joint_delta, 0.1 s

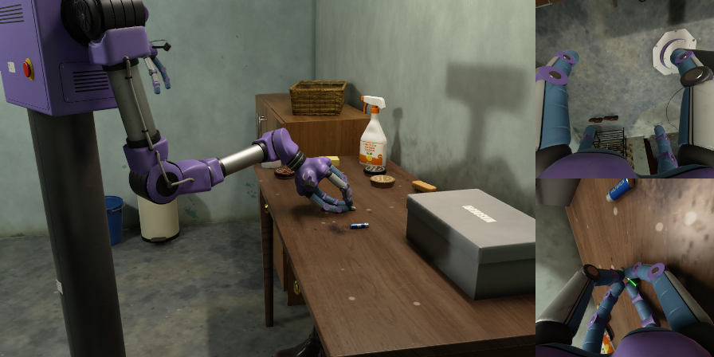R joints 5 -1 91 -17 -77 -59, 637 -401 22, 50 -55 -67, 21 83 -52, 11, tips 0 -14 175, 18 -5 177, -3 17 177, -13 0 174. L joints -12 129 122 -81 70 -81, 444 406 326, 0 0 -100, 0 -100 0, 195, tips 0 110 179, 110 0 179, 0 -110 179, -110 0 179. Camera -421 -1214 516, 65 70 -30, 73 -68 -2

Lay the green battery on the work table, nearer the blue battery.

R503502501505495498513t500490503i506504501m503507502r489500504
